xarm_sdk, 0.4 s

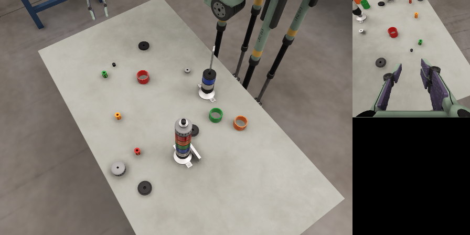R 688 -354 196, 17 59 -79, 96 -28 0, 46. Base. Camera 919 698 1117, -23 -39 -89, -84 54 -1
arm.set_servo_cartesian([687.9, -354.4, 195.7, -180.0, -37.9, 74.0])
arm.set_gripper_position(328)
base.move(0.0, 0.0, 0.0)

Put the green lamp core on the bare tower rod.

arm.set_servo_cartesian([722.8, -300.2, 150.3, -179.6, -38.7, 77.7])
base.move(-0.1, 0.1, 0.0)
